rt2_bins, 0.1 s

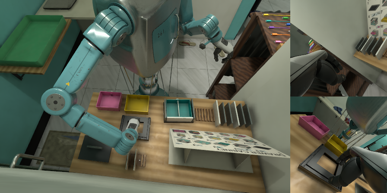R 205 -407 90, 1 0 -100, -39 92 0, 51, tips 15 14 124, 21 80 126, 4 80 125. L 391 152 227, 8 7 -99, -96 -25 -9, 16, tips 15 -31 124, 21 -62 125, 4 -62 125. Base. Camera 420 -530 878, -32 36 -88, 81 58 -6

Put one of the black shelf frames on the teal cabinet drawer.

0 128 126 122 129 128 133 119 128 128 128 128 128 128 128 128 128 128 128 128 128 128 128 212 128 128 128 128 128 128 128 128 128 128 128 128
